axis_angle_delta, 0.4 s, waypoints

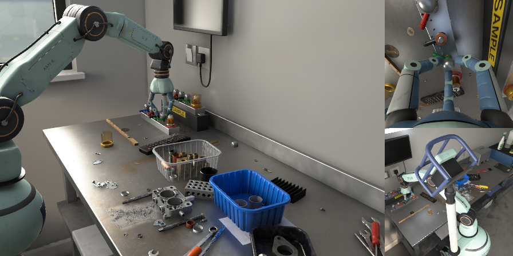R 566 201 59, 1 0 -100, 70 -71 1, 28, tips 0 -22 146, 19 11 147, -19 11 146. Base. Camera -55 -1033 488, 49 80 -34, 85 -52 1

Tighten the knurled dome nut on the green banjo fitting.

position: 0.0 0.0 0.1; rotation: -0.01 0.00 1.00 55.2; gripper: 2.8; thumb: 0.0 -0.1 0.1; index: -0.1 0.0 0.0; middle: 0.1 -0.1 0.0
base: 0.0 0.0 0.0
